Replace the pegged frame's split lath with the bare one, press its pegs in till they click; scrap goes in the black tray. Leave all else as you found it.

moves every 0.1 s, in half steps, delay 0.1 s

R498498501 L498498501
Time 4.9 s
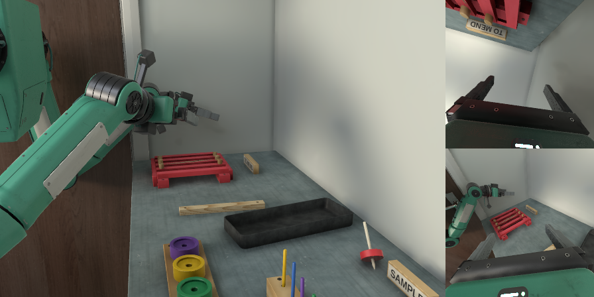C515 R471544469530537588595498469110e408569354 L494561577592534520476507597110e371601560

hold
L499500506 B499498500
L501500509 B498496501
L503498512 B497493501
L504496514 B496492501
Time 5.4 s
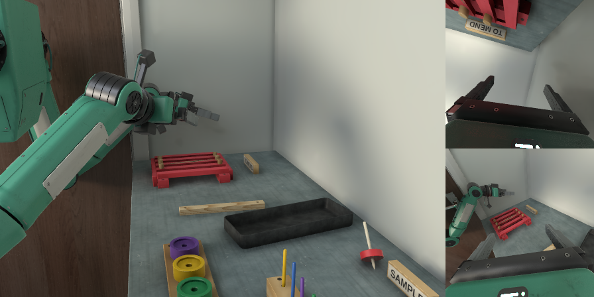C515 R471544468529537588595498469110e408569353 L494561577592534520476507597110e371600560

L504498518 B495490501
L505498523 B494489502
L506498525500502500500 B493488502
L509498525e509496518 B493487502
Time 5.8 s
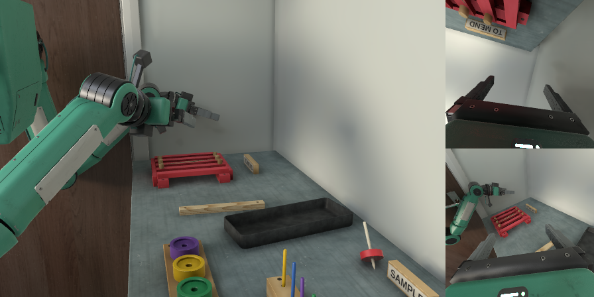C515 R469544463529537588595498470110e407569348 L494561577592534520476507597110e370600560

L507498526 B493486502
L509498525 B493485502
L510498527 B493486502
L508498528 B493486502
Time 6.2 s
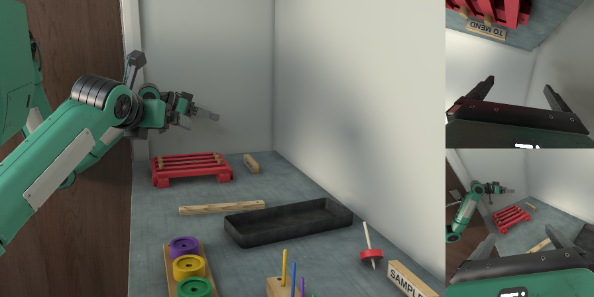C515 R468544457529537588595498470110e406569342 L494561577592534520476507597110e370598557

R497498502 L507500526 B493487502
L505500523500502500500 B494488502
L506498520 B494489502
L506498520e506496510 B495490501
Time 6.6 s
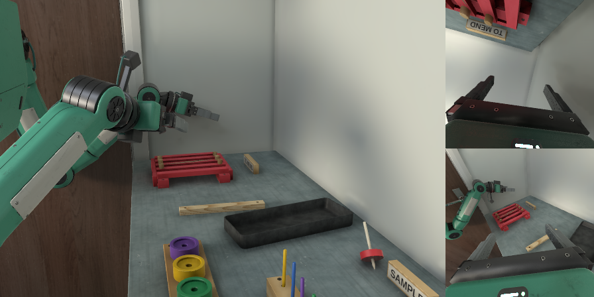C515 R466544452528537589596498471110e406569337 L493561577592534520476507597110e368597556

L503498517e507498503 B496492501
L502498511 B497494501
L501500509 B498496501
hold
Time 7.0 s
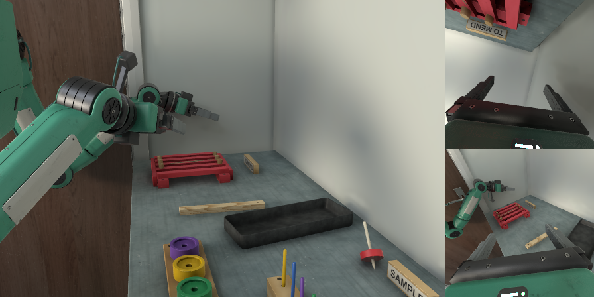C515 R466544450528537589596498471110e405569334 L493561577592534520476507597110e368597554

L498498504
L499498503 B499499500
L500498504 B499498500
L500498504 B499497500
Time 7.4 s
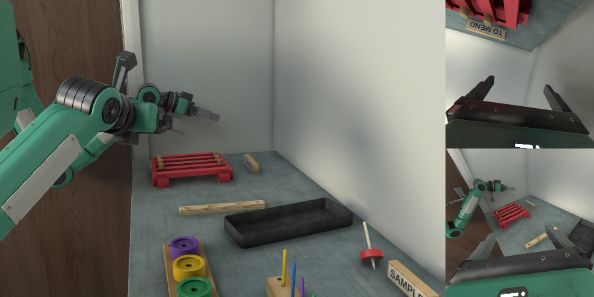C515 R466544450528537589596498471110e405569333 L494561577592534520476507597110e368596554

L500498507 B498497500
L501500509 B497496501
L499498510 B497495501
L502498511499502498500 B497494501
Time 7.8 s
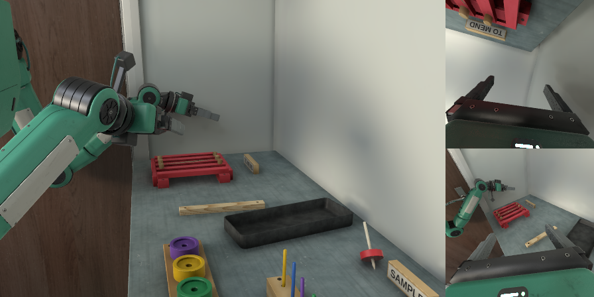C515 R465544448528537589596498471110e405569331 L493561577592534521476507597110e368596554

L504498510 B497493501
L503498512 B497493501
L502498515 B496493501
L503498517 B496492501
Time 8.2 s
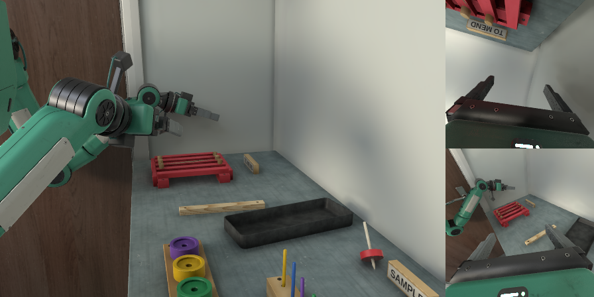C515 R464544445527537589596498471110e404569328 L494561577592534520476507597110e367595553

L503498517 B496491501
L505498516 B496491501
L508498516 B495491502
L504498518 B495490502
